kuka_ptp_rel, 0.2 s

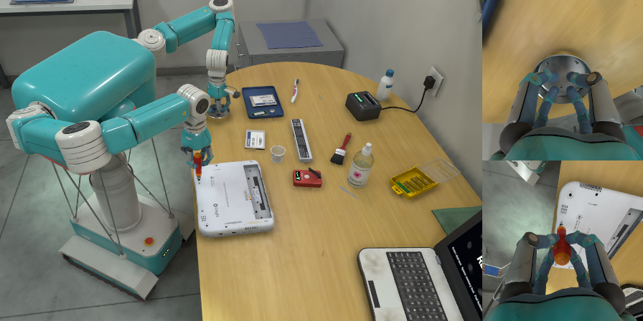R joints 115 43 -84 94 110 -86 72, 470 -75 879, 2 1 -100, 100 2 2, 17, tips 0 -16 121, 14 0 122, 0 14 122, -16 0 122. L joints 81 87 -70 140 -85 81 16, 333 292 775, 0 0 -100, 58 -82 0, 22, tips 0 17 123, 17 0 123, 0 -18 124, -17 0 123. Torso joints 250. Base. Camera 921 -764 1674, -30 65 -69, 90 44 3

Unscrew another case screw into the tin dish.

R: PTP_REL {A1 2.27, A2 -0.15, A3 -3.32, A4 -0.55, A5 2.15, A6 1.65, A7 23.73}
R: GRIP(1.9)
L: PTP_REL {A1 0.06, A2 -0.10, A3 0.00, A4 -0.02, A5 0.01, A6 0.07, A7 0.09}
L: GRIP(21.2)
